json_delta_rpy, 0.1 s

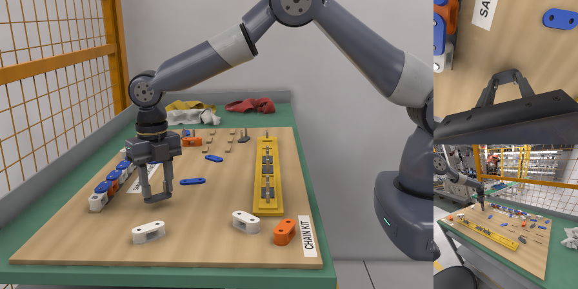R 654 25 54, 0 -1 -100, -78 -62 0, 45. Base. Camera 403 907 422, 12 -95 -29, -99 -11 -5

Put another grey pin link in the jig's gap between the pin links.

{"arm": {"position": {"x": -3.7, "y": -2.0, "z": 16.3}, "rotation": {"roll": 0.0, "pitch": -0.1, "yaw": 0.5}, "grip": 0.31}}
